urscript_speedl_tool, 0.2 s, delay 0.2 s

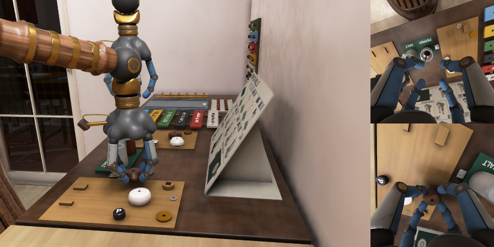R -142 344 669, 1 100 0, 52 0 85, 44, tips 0 -33 178, 32 0 179, 0 31 179, -32 0 179. L -172 177 891, 0 100 0, -39 0 92, 62, tips 0 40 179, 40 0 179, 0 -41 180, -41 0 179. Base. Camera 390, 0 30 95, 100 1 0

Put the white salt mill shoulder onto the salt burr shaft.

speedl(in_tool([0.060, 0.049, -0.217, -0.01, 0.03, 0.12]), a=5) # right
rq_move(217) # right
set_thumb([0.000, 0.000, 0.000]) # right
set_index([0.000, 0.000, 0.000]) # right
set_middle([0.000, 0.000, 0.000]) # right
set_ring([0.000, 0.000, 0.000]) # right
speedl(in_tool([-0.121, 0.031, 0.085, -0.01, 0.02, 0.72]), a=5) # left
rq_move(174) # left
set_thumb([0.000, 0.000, 0.000]) # left
set_index([0.000, 0.000, 0.000]) # left
set_middle([0.000, 0.000, 0.000]) # left
set_ring([0.000, 0.000, 0.000]) # left
set_base([0.000, 0.000, 0.00])
